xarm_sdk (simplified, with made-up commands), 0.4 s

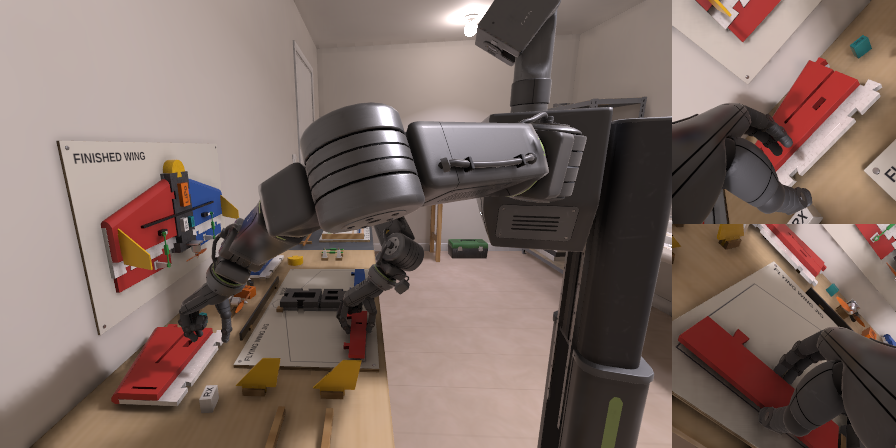R 368 100 29, 1 0 -100, 97 25 1, 32, tips 13 16 105, 20 60 105, 5 60 105, -8 34 51, -18 33 47. L 582 319 103, 0 0 -100, -99 -13 0, 44, tips 12 -11 105, 20 -67 105, 5 -68 106, -8 -34 56, -18 -33 50. Base. Camera 181 742 426, 33 -92 -23, -94 -33 -3
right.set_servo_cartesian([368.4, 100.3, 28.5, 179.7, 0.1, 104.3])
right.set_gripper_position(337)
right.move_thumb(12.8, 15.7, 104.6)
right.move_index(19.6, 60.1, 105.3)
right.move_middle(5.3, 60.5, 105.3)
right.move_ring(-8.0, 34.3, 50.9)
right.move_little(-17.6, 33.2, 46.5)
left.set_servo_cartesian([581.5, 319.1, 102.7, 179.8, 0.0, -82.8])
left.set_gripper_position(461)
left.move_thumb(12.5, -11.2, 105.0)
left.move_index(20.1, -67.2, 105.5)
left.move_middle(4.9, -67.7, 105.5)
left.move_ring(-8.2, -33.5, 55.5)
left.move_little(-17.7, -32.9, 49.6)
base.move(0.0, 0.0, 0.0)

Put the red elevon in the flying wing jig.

right.set_servo_cartesian([369.0, 98.2, 28.2, 179.8, 0.8, 104.3])
right.set_gripper_position(183)
right.move_thumb(13.0, 20.7, 103.8)
right.move_index(20.0, 57.8, 105.4)
right.move_middle(5.2, 58.9, 105.2)
right.move_ring(-8.2, 34.6, 51.4)
right.move_little(-17.3, 33.2, 46.5)
left.set_servo_cartesian([581.6, 319.1, 102.7, 179.8, 0.0, -82.8])
left.set_gripper_position(458)
left.move_thumb(12.3, -11.3, 105.0)
left.move_index(20.1, -67.1, 105.5)
left.move_middle(4.9, -68.1, 105.8)
left.move_ring(-8.2, -33.5, 55.4)
left.move_little(-17.5, -32.8, 49.7)
